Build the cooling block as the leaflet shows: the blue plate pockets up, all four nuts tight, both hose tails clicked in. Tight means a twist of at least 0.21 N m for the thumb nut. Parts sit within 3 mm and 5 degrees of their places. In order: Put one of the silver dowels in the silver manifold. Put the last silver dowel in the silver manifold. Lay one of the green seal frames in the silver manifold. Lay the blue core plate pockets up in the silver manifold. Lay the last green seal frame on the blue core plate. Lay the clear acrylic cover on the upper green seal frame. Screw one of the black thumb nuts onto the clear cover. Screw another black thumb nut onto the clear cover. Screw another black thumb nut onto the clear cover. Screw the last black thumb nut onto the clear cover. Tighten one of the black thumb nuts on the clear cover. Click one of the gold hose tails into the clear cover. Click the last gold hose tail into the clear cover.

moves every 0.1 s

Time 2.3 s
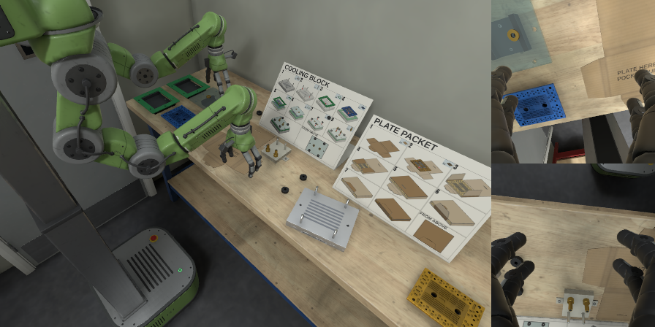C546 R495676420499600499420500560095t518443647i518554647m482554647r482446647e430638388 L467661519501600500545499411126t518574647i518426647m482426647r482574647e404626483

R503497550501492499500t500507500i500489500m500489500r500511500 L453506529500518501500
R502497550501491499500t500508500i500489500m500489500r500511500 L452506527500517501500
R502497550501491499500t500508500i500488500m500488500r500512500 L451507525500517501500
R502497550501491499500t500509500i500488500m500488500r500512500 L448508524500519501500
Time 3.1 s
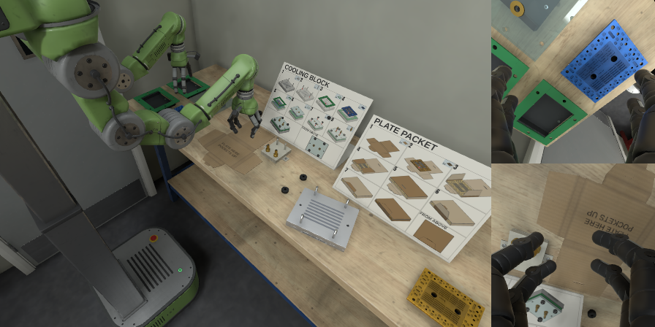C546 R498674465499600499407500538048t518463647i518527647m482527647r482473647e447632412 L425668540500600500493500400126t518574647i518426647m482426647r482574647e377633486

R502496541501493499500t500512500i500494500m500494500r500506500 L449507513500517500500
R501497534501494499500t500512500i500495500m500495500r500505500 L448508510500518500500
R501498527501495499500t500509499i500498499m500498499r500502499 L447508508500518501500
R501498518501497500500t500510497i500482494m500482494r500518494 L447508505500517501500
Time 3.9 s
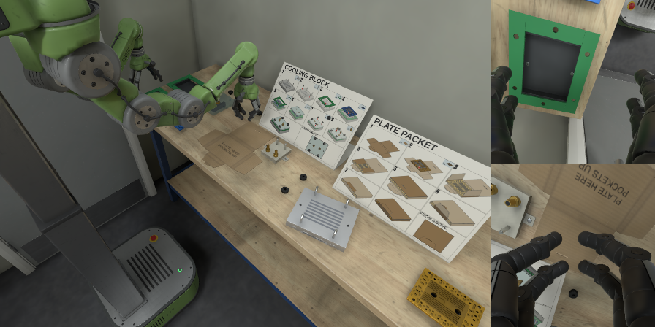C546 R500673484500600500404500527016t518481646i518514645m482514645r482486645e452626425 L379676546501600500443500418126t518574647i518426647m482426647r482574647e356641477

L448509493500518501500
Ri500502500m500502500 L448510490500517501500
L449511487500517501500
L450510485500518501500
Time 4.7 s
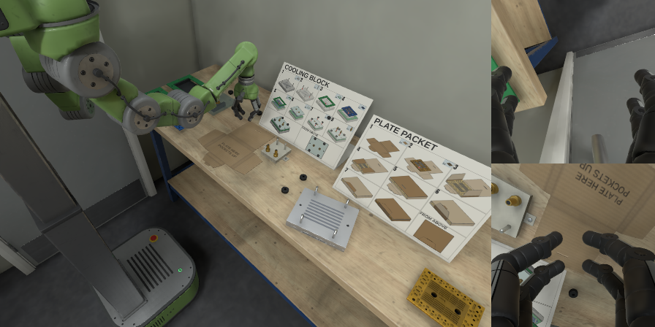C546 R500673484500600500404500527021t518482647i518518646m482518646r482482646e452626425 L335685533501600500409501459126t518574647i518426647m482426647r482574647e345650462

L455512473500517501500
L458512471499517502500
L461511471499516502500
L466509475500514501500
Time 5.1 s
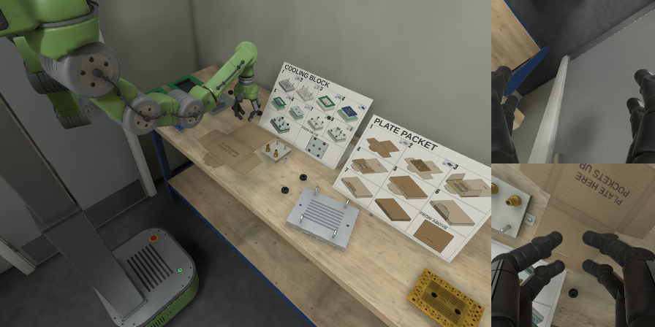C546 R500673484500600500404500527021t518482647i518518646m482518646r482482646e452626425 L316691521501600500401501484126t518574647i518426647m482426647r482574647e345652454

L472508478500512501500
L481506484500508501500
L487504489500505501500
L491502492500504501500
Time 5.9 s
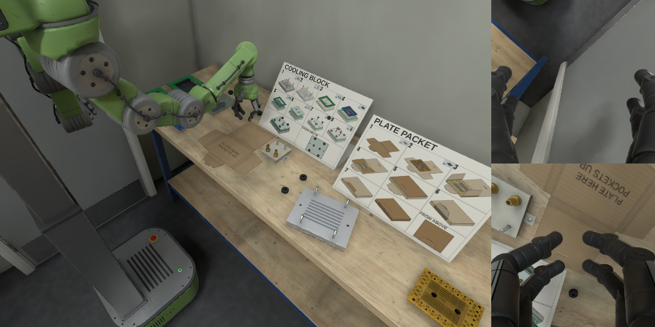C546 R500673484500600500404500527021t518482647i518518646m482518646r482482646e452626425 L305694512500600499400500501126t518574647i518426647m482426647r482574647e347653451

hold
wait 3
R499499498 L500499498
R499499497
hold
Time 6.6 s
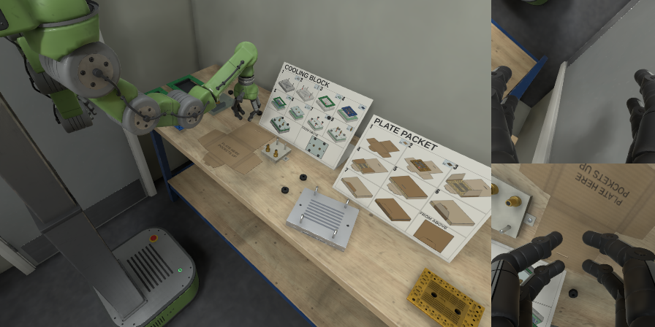C546 R500673484500600500404500527021t518482647i518518646m482518646r482482646e452626425 L305694512500600500400500501126t518574647i518426647m482426647r482574647e347653451

hold
R500499499
B504496500
B512486500
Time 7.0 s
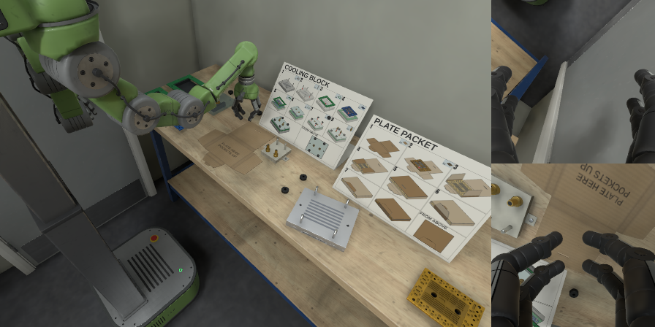C546 R500672484501600500404501527021t518482647i518518646m482518646r482482646e453626425 L306694512500600500400500501126t518574647i518426647m482426647r482574647e348653451

B522474501
B530465501
B535461501
B535460501
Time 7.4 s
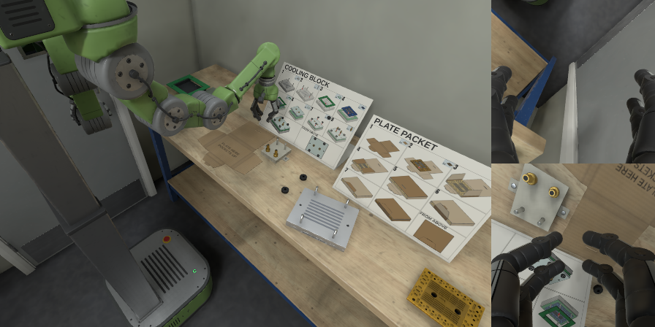C546 R522673482500600500404500526021t518482647i518518646m482518646r482482646e471626423 L327694510500600500400500501126t518574647i518426647m482426647r482574647e366653449

B531465501
B523474501
B512487501
hold
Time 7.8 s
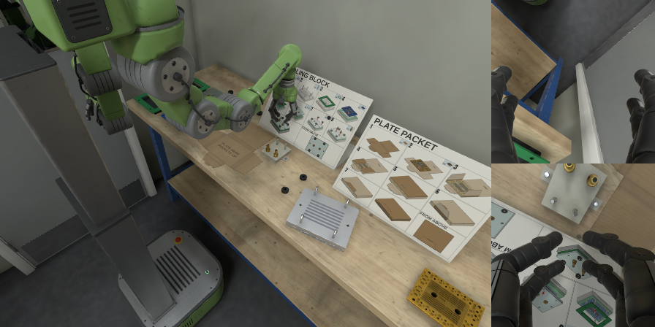C546 R536673482500600500403500526021t518482647i518518646m482518646r482482646e486626422 L341693509499600500400499500126t518574647i518426647m482426647r482574647e381653449

L492502500
hold
hold
hold
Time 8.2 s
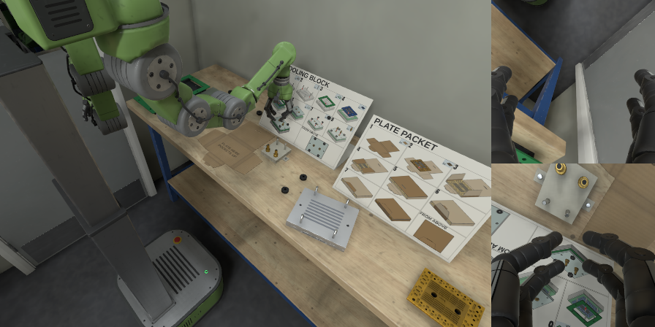C546 R532672482501600500403501526021t518482647i518518646m482518646r482482646e486626423 L338694510500600500400500500126t518574647i518426647m482426647r482574647e381653449

hold
hold
hold
hold
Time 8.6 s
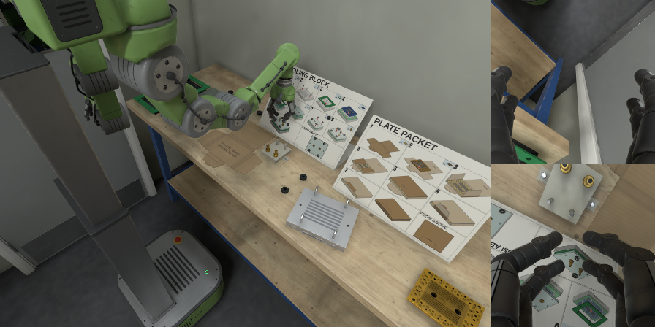C546 R534673482500600500403500526021t518482647i518518646m482518646r482482646e486626423 L339694509500600500400500500126t518574647i518426647m482426647r482574647e381653449

hold
R500509498e501508500 Le499507502
R503518497
R503518497500501500500
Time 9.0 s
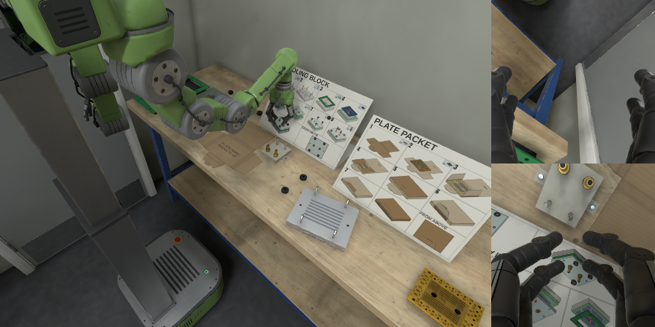C546 R534678482500600500403500526021t518482647i518518646m482518646r482482646e486629422 L339694510500600500400500500126t518574647i518426647m482426647r482574647e381655449

R502511498
R500506497
R499501498
hold
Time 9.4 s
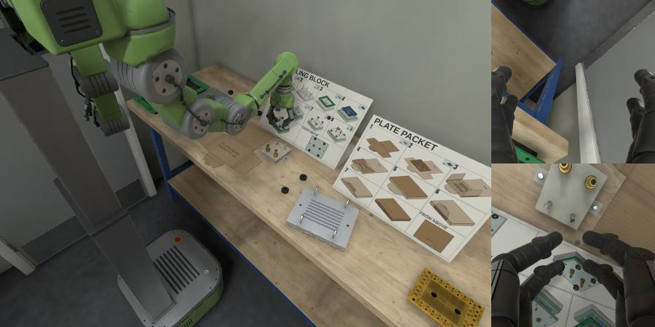C546 R534680481501600500404500527021t518482647i518518646m482518646r482482646e486630422 L339694509500600500400500500126t518574647i518426647m482426647r482574647e381655449

hold
R500514498e500508500 Le499506502
R500529498
R500532497500500501500
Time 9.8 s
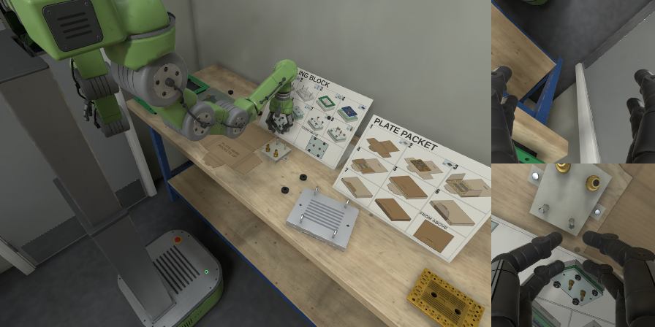C546 R534688481500600500404500527021t518482647i518518646m482518646r482482646e486633421 L339694510500600500400500500126t518574647i518426647m482426647r482574647e380656450

R500526497
R499522497
R499516499
R499510499
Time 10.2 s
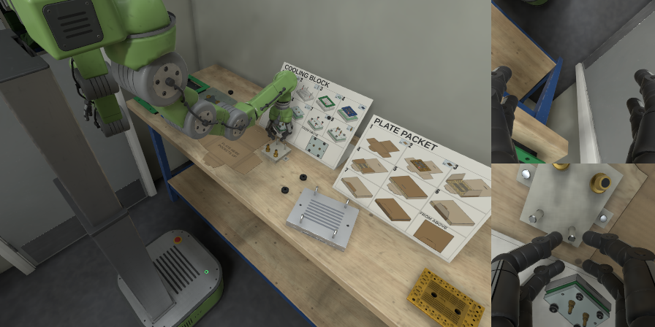C546 R534697481499600500404500527021t518482647i518518646m482518646r482482646e486634421 L339694509500600500400500500126t518574647i518426647m482426647r482574647e380656450

R499506498
R500503498
hold
R500499499
hold
Rt500504499i500498500m500498500r500502500
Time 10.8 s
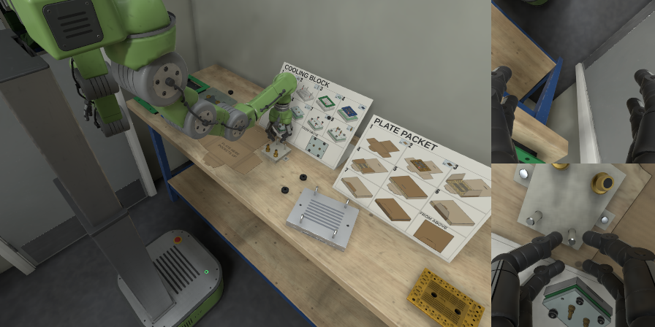C546 R534699481500600500404500527021t518482647i518518646m482518646r482482646e485635421 L339694510500600500400500500126t518574647i518426647m482426647r482574647e380656450

Rt500506499i500495500m500495500r500504500
Rt500506500r500504500
Rt500504500i500495500m500495500r500504500
Rt500504500i500495500m500495500r500504500
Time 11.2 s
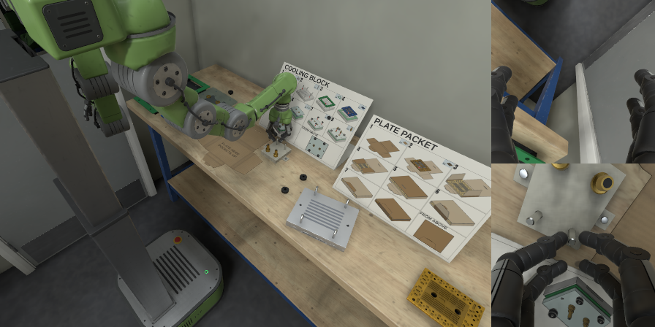C546 R534699481500600500404500527010t518488647i518514646m482514646r482486646e485635421 L339694510500600500400500500126t518574647i518426647m482426647r482574647e380656450

Rt500505500i500495500m500495500r500504500
Ri500495500m500495500r500504500
Rt500499500i500500499m500495500r500505500
Ri500500499m500495500
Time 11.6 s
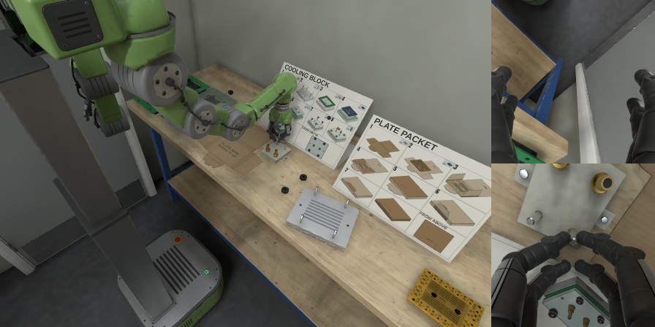C546 R534698481500600500404500527005t518490647i518511647m482508647r482490646e485635421 L339694510500600500400500500126t518574647i518426647m482426647r482574647e380656450

Rr500505500
Rt500502500i500499500m500499500r500501500
Rt500506498i500492498m500493497r500506497
Rt500510495i500486494m500487493r500512493
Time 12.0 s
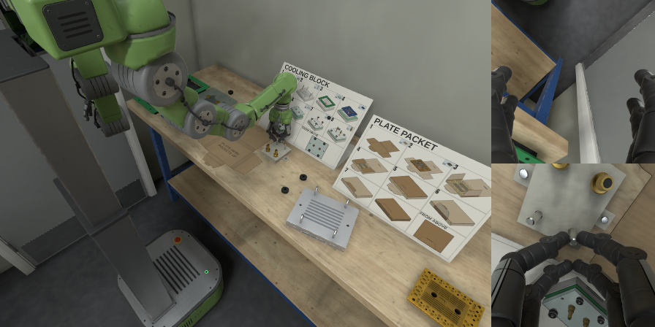C546 R534699481500600500404500527005t518490647i518511647m482506647r482492647e485635421 L339694510500600500400500500126t518574647i518426647m482426647r482574647e380656450

Rt500512495i500483492m500484491r500516492
R500496499t500511495
R500491499
R499486499
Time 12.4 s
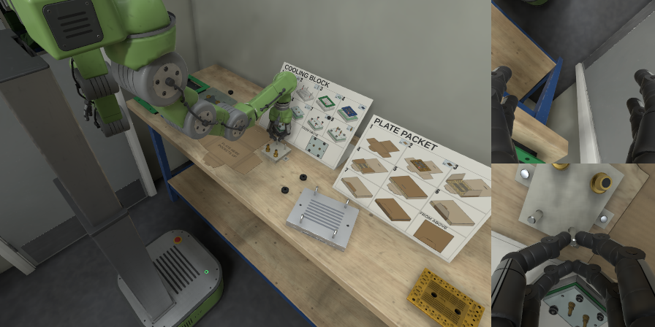C546 R534697481500600500404500527003t518491646i518510646m482504646r482494646e485634421 L339694510500600500400500500126t518574647i518426647m482426647r482574647e380656450

R500483499t500509496i500487494m500488494r500512494
R500487499t500506498i500492497m500493497r500507497
R500493498t500504499i500493498m500494498r500506498
Rt500505498
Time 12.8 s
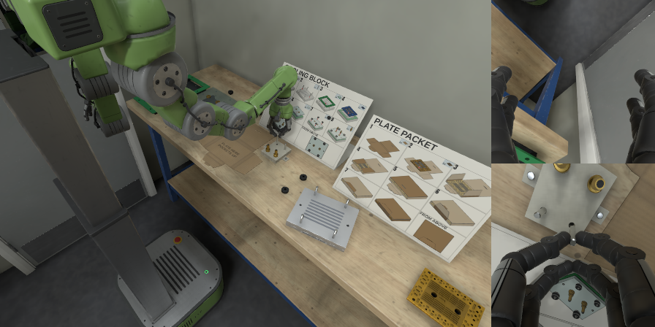C546 R534692481500600500404500527004t518491647i518510646m482505646r482493646e485634421 L339694510500600500400500500126t518574647i518426647m482426647r482574647e380656450

R500499499i500493497
hold
hold
R500487493
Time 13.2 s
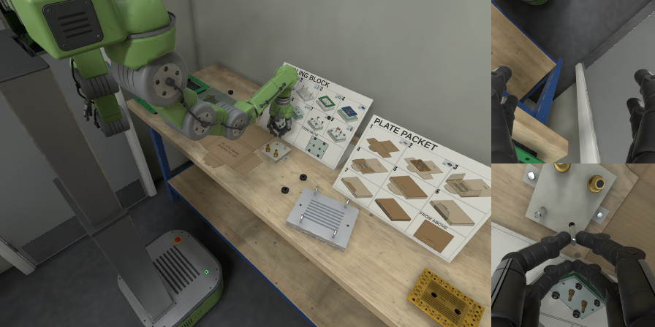C546 R534692481500600500404500527004t518491647i518510646m482505646r482493646e485634421 L339694510500600500400500500126t518574647i518426647m482426647r482574647e380656450

R501475485
R503473472i500491497m500493497r500507497
R504476459t500506497i500490496m500491495r500509496
R505479452500500501500t500508497i500488495m500489495r500511495
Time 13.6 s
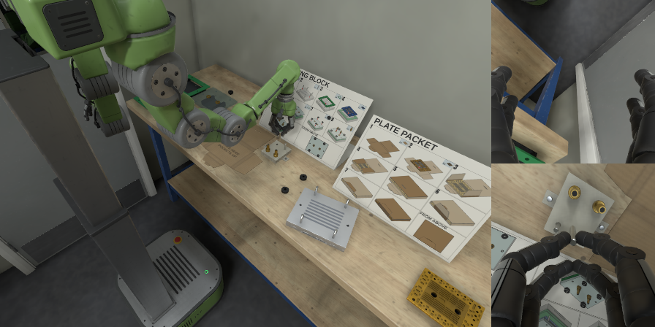C546 R535681470500600501404500527004t518491646i518510646m482505646r482493646e484636414 L339694510500600499400500500126t518574647i518426647m482426647r482574647e380656450

R505482450t500509496i500487494m500488494r500512494
R505484450t500510495i500485493m500486493r500514493
R505485449t500511495i500484492m500485492r500515493e492492475 Le500500501
R505487448e490486474 Le500501500
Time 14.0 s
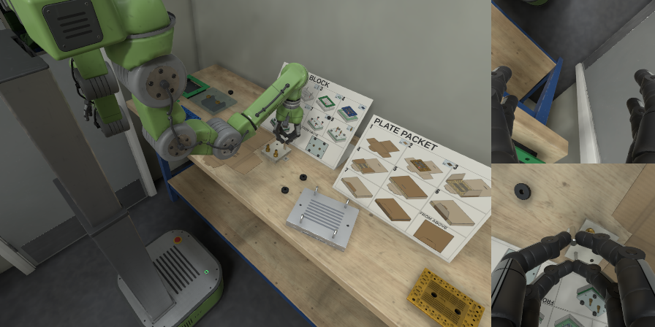C546 R538674448500600501404499527003t518491646i518510646m482505646r482494646e480635402 L339694509500600500400500500126t518574647i518426647m482426647r482574647e380656450

R505489448499500501500e489485475
R505492448e489484477 Le501498499
R507495448e490487479 Le500500500
R509499448
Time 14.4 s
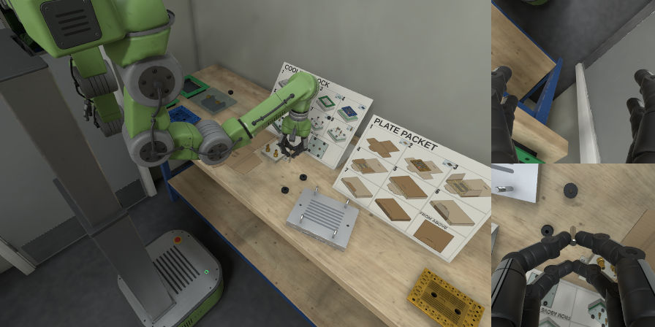C546 R540671426499600501404499527002t518491646i518510646m482504646r482494646e475630391 L339694509500600500400500500126t518574647i518426647m482426647r482574647e380656450

R511503448
R513509450
R515514454
R512522466
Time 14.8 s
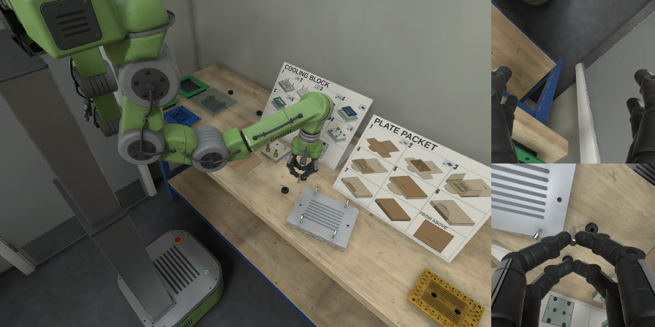C546 R546674404499600501404498527002t518491646i518510646m482504646r482494646e475631385 L339694509500600500400500500126t518574647i518426647m482426647r482574647e380656450

R508529478
R504529489
R502523496500500500500
R500517499
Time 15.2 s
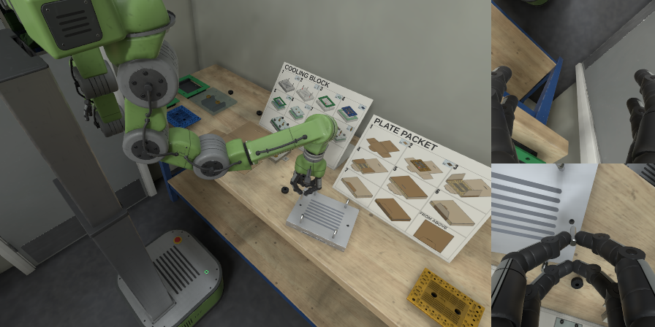C546 R549686398498600501404498526002t518491646i518510646m482504646r482494646e476636383 L339694509500600500400500500126t518574647i518426647m482426647r482574647e380656450

R499510499
R499504499t500509496i500487494m500488494r500512494
Rt500505498i500492497m500492497r500507497
R499500500t500504498i500493497m500494497r500506497
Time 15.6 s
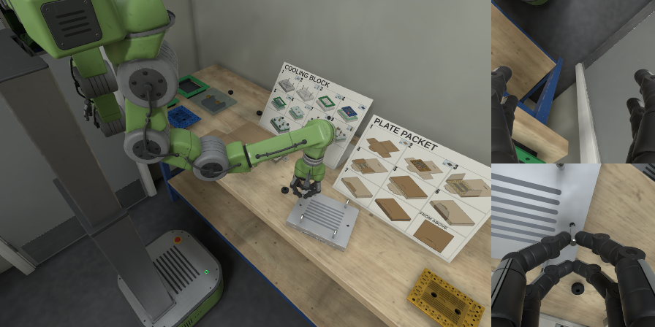C546 R549689398498600501404498527003t518491646i518510646m482505646r482493646e475637383 L339694509500600500400500500126t518574647i518426647m482426647r482574647e380656450

hold
hold
R499502499499500499500
R499505499499500498500
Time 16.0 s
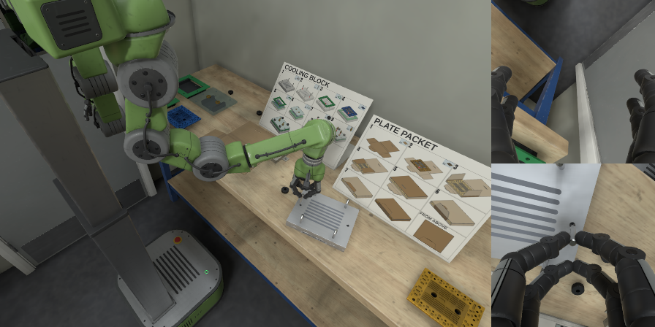C546 R549690398499600500404499526004t518490646i518510646m482505646r482493646e475637383 L339694509500600500400500500126t518574647i518426647m482426647r482574647e380656450

R499505500
R500503500
R500501499
hold
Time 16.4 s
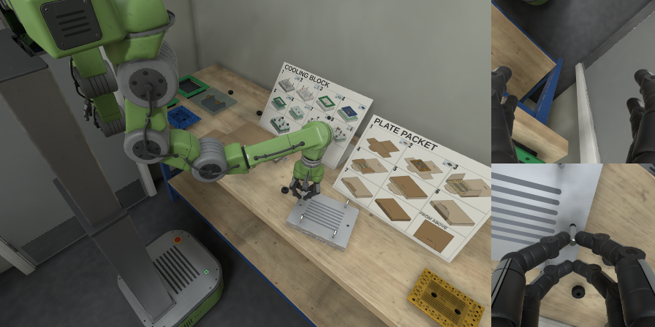C546 R549691398500600500404500526004t518490646i518510646m482505646r482493646e474638383 L339694509500600500400500500126t518574647i518426647m482426647r482574647e380656450

hold
hold
R499501499
R499503499
R500503499
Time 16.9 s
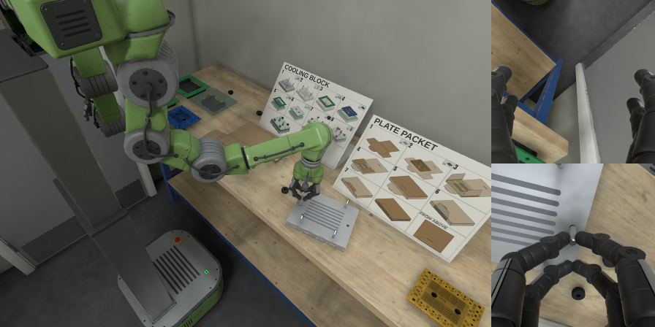C546 R549692398500600500404500526004t518490646i518510646m482505646r482493646e474638383 L339694509500600500400500500126t518574647i518426647m482426647r482574647e380656450

R500503499
R500504499
R499504500
R499504500
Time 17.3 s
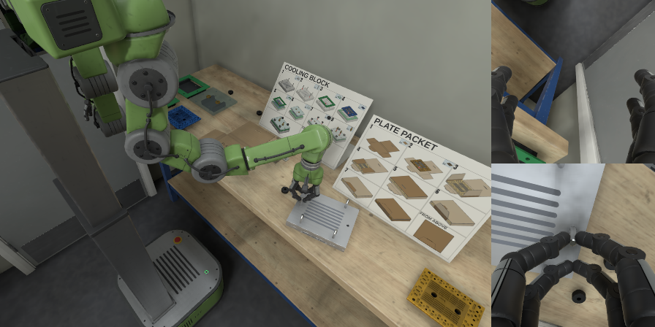C546 R549694398500600500404500527004t518490646i518510646m482505646r482493646e474639383 L339694509500600500400500500126t518574647i518426647m482426647r482574647e380656450

R500504499
R500504499
R499504499
hold
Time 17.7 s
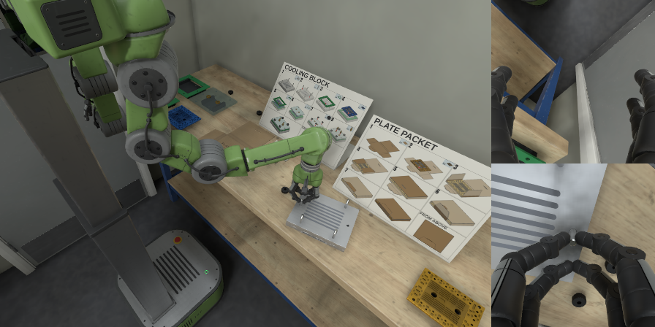C546 R549696398500600500404500526004t518490646i518510646m482505646r482493646e474640383 L339694509500600500400500500126t518574647i518426647m482426647r482574647e380656450

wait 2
Rt500503499i500497499m500497499r500503499
R500498500t500499500i500499500m500499500r500501500
Ri500501500m500501500r500499500
R499497499t500498500i500501500m500502500r500498500
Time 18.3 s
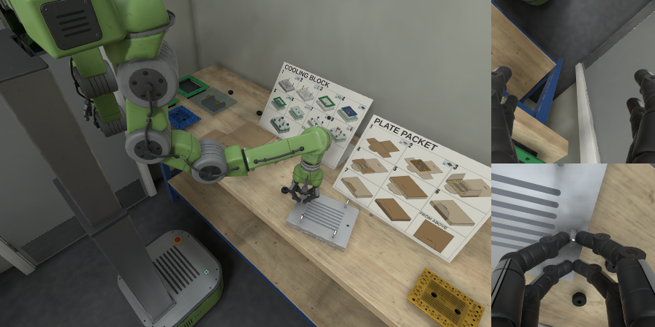C546 R549696398500600500404500527006t518489647i518511646m482506647r482492646e474640383 L339694509500600500400500500126t518574647i518426647m482426647r482574647e380656450

R499489499t500498500i500502500m500502500r500498500
R499480501t500497500i500503500m500503500r500497500
R499471506t500494500i500507500m500510500r500492500
R498465514500501500500i500505500m500510500
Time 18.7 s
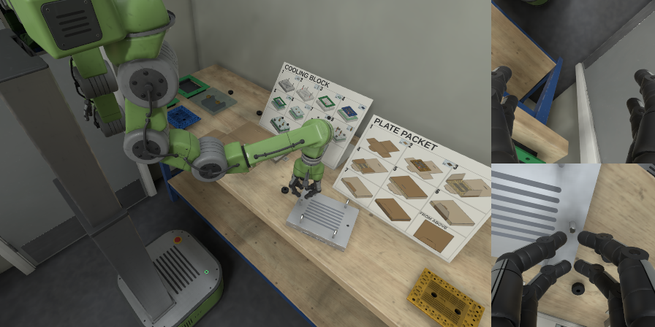C546 R549688400500600500404500527013t518485647i518514646m482510646r482489646e474637384 L339694509500600500400500500126t518574647i518426647m482426647r482574647e380656450

R497468528500503500500i500504500r500494500
R497475541500504501500
R497483549500506501500r500498501
R496490551500507500500
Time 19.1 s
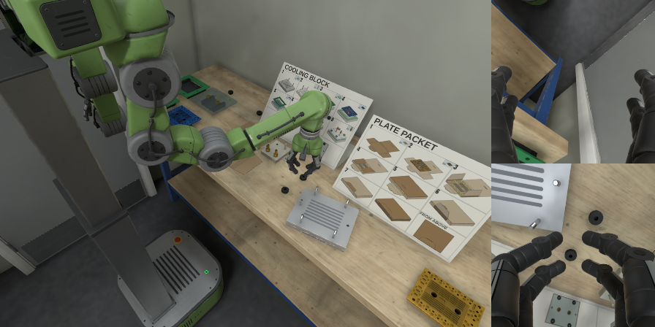C546 R548676416500600499406500533020t518482647i518518646m482517646r482483646e478632389 L339694509500600500400500500126t518574647i518426647m482426647r482574647e380656450

R496494552501508500500
R496494551501508500500
R495494551501508500500
R495494551501508500500
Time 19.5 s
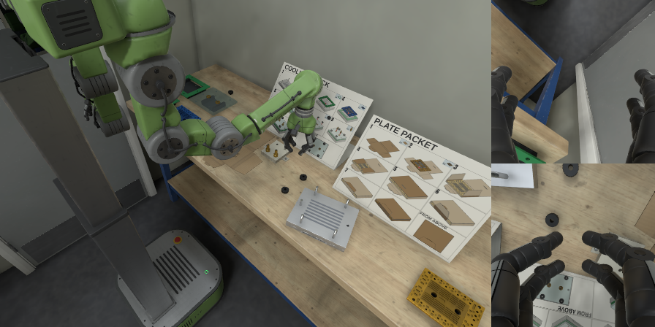C546 R546674439500600499410500544020t518482647i518518646m482518646r482482647e483631399 L339694509500600500400500500126t518574647i518426647m482426647r482574647e380656450

R496494552501508500500
R496495551501507500500
R496497547501507499500
R497501541501506499500
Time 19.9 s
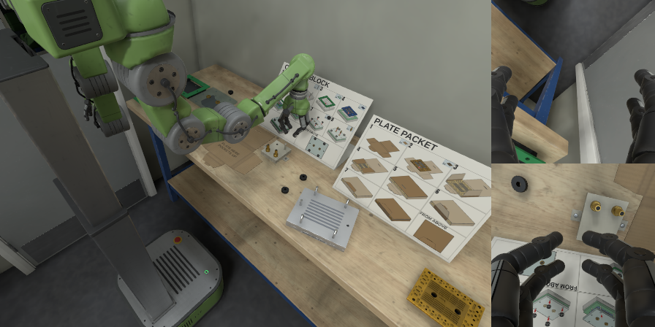C546 R544672462500600499416501554020t518482647i518518646m482518646r482482647e488627412 L339694510500600500400500500126t518574647i518426647m482426647r482574647e380656450

R497507530502504500500
R498511520502503500500
R499512509
R500510502
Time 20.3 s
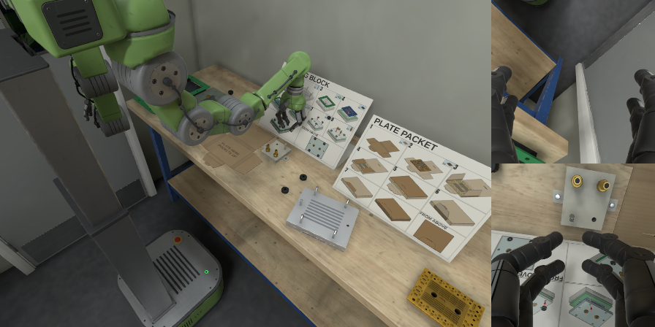C546 R543677473500600499419500558020t518482647i518518646m482518646r482482647e490627418 L339694510500600500400500500126t518574647i518426647m482426647r482574647e380656450

hold
R500501498
R500500498
hold
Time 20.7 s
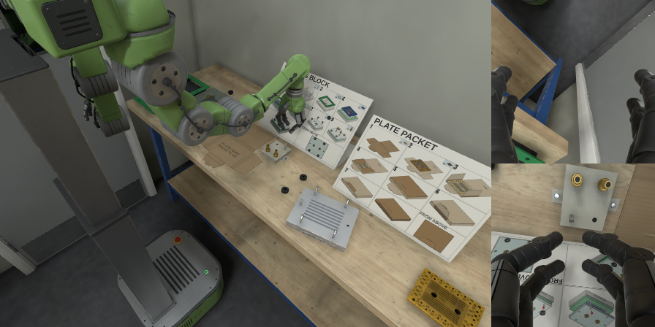C546 R543678472500600500419500558020t518482647i518518646m482518646r482482647e490627418 L339694509500600500400500500126t518574647i518426647m482426647r482574647e380656450

hold
hold
R500516498
R501532498
R501535499
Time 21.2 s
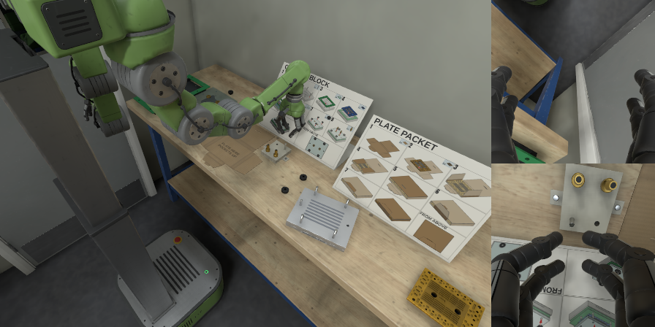C546 R543685472500600500418500558020t518482647i518518646m482518646r482482647e490630418 L339694509500600500400500500126t518574647i518426647m482426647r482574647e380656450

R501531499
R500525499
R500519498
R499512498
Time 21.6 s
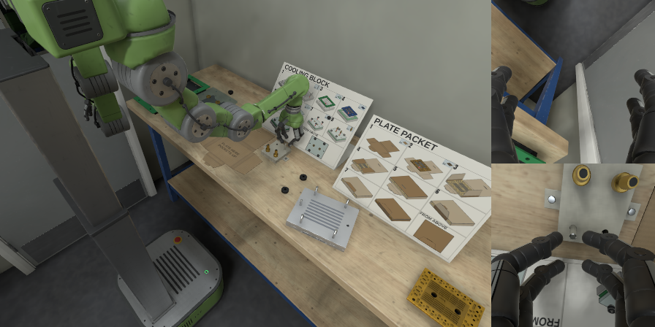C546 R544697472500600500418500558020t518482647i518518646m482518646r482482647e490632417 L339694510500600500400500500126t518574647i518426647m482426647r482574647e380656450

R499506499
R499503499
hold
hold
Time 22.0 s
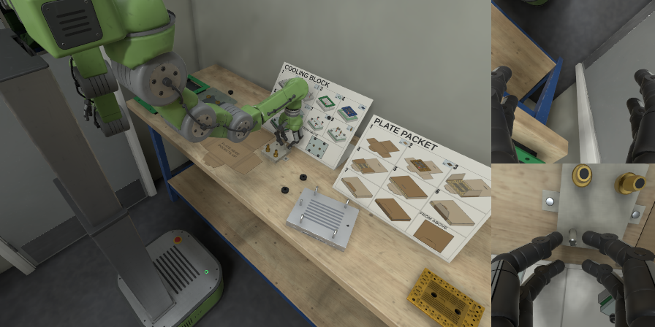C546 R544699472500600500419500558020t518482647i518518646m482518646r482482647e489633417 L339694510500600500400500500126t518574647i518426647m482426647r482574647e380656450

hold
R500499499t500505500i500495500m500495500r500506500
hold
R500499499t500505500r500506500
Rt500505500i500495500m500495500r500506500
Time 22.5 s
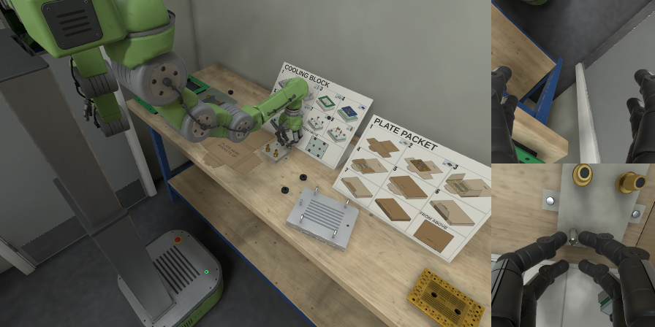C546 R544699472500600500419500558010t518487647i518513646m482513647r482488647e489633417 L339694509500600500400500500126t518574647i518426647m482426647r482574647e380656450

Rt500505500i500495500m500495500r500506500
Rt500505500i500495500m500495500r500506500
Rt500501500i500499500m500495500r500506500
Rm500495500r500504499
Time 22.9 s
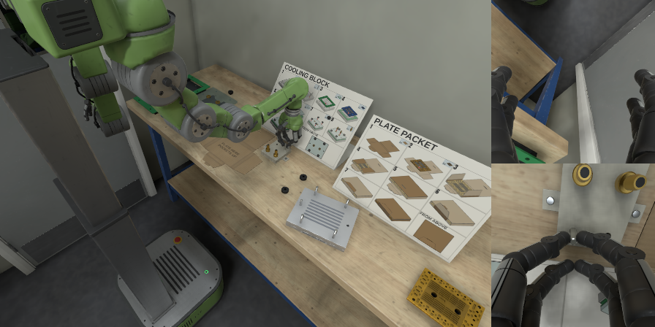C546 R544699472500600500419500558006t518490647i518511647m482508647r482494647e489633417 L339694509500600500400500500126t518574647i518426647m482426647r482574647e380656450

Rt500504499i500495498m500497499r500504498
Rt500509496i500488495m500491495r500510494
Rt500513494i500482492m500486492r500516491
Rt500513494i500481491m500485492r500516491
hold
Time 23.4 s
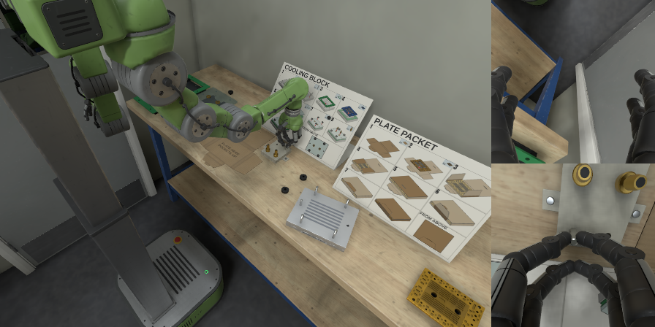C546 R544699472500600500418500558003t518492647i518510647m482506646r482496646e489633417 L339694510500600500400500500126t518574647i518426647m482426647r482574647e380656450

R500497499
R500493499
R500489499
R499485499
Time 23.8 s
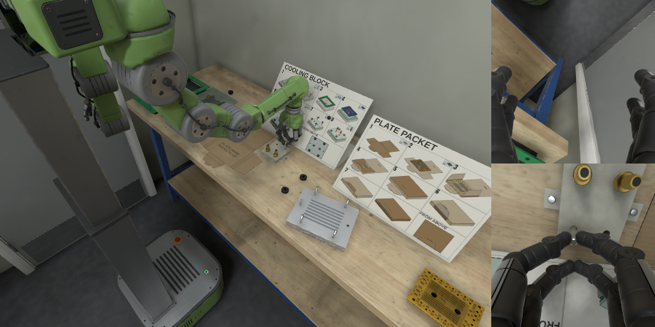C546 R544696472500600500418500558003t518492647i518510647m482506646r482496646e489632417 L339694510500600500400500500126t518574647i518426647m482426647r482574647e380656450

R499485499
R499490499
R500495499
R500498499
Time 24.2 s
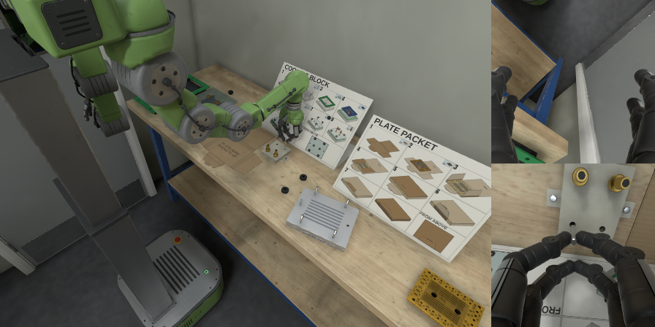C546 R544692472500600500418500558003t518492647i518510647m482506646r482496646e489631417 L339694509500600500400500500126t518574647i518426647m482426647r482574647e380656450

hold
hold
hold
R502487493
R504475486
